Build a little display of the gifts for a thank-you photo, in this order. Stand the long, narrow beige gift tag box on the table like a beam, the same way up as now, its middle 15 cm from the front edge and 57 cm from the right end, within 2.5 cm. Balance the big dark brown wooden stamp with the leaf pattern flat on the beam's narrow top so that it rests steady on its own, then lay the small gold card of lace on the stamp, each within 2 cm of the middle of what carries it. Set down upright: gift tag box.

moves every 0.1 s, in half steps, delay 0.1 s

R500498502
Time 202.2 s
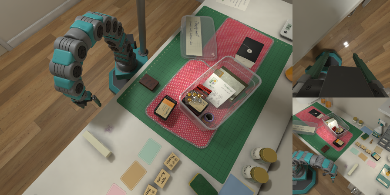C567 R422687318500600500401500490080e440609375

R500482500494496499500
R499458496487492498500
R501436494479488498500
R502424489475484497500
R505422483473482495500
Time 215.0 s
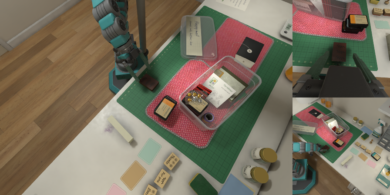C567 R496657348547579460436499423080e458601437

hold
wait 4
R498500498
hold
hold
hold
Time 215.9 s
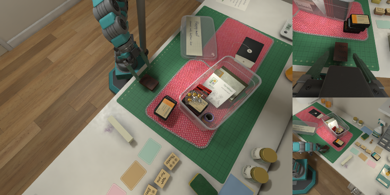C567 R496657349548579461437500423080e458601437

R510526490
R521550482500500502500
R524556479503500504500
R521548480
R517544484502500502500
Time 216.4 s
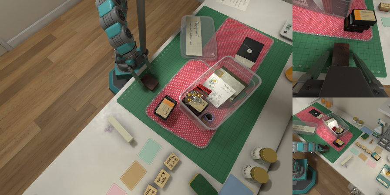C567 R500667345546580462437500423080e460603433

R512534489
R505518493500500502500
hold
hold
R500500500500500500474
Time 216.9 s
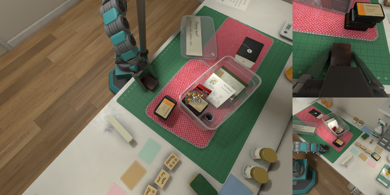C567 R503673343545581463437500422080e462604428

hold
hold
hold
hold
hold
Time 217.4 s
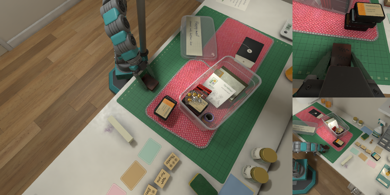C567 R503673343545581463437499422062e462604428

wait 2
R498494498
R494472491500500500490
R488448482
R477434464500502498500e499480474
R467430447500502498500
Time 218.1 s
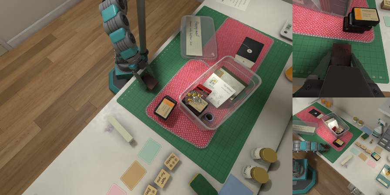C567 R502667341545581463437499423061e463602427

R458448431500504498500
R453470417500506498500
R448486410498506498500
R448498408498506498500
R446498409498508498500
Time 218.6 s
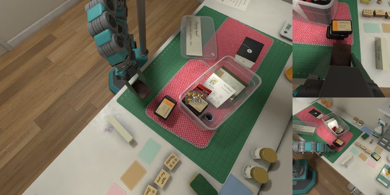C567 R491656322544581462434501425061e458599410

R446500411498508500500
R448498412496506501500
R448500412498506498500
R452498420498506498500
R458504429498506500500
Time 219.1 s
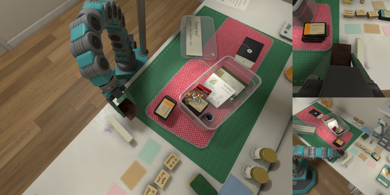C567 R477656298542581460430501428061e449602387

R466508441498506500500
R472514452
R479516465
R485518476
R492510489
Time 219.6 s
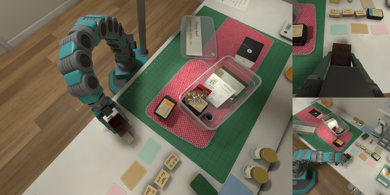C567 R469659282541581458428500431061e444607372

hold
hold
hold
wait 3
R499496504
hold
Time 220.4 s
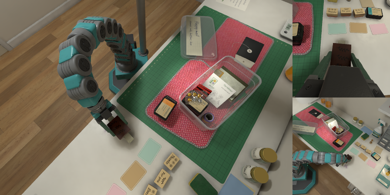C567 R468660281540581458428500431061e443608371

hold
hold
R500506502
R500514502
R500512500
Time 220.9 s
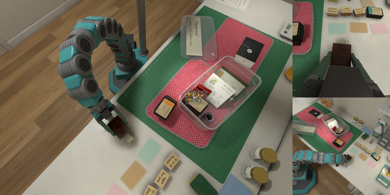C567 R468662281541581458428500431061e443608371

R498506500498500500500
R498502500
hold
hold
R500498500500500500519
hold
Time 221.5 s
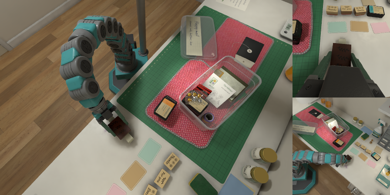C567 R468663281540581457428500431061e444609372

hold
R498498502
hold
hold
hold
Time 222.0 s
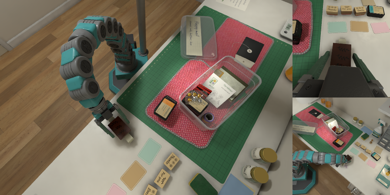C567 R468663281540581458428500431080e444609372

hold
R495484507498500498500
R487460515497500496500
R489436527495500495500
R502424540495500495500
R530434551
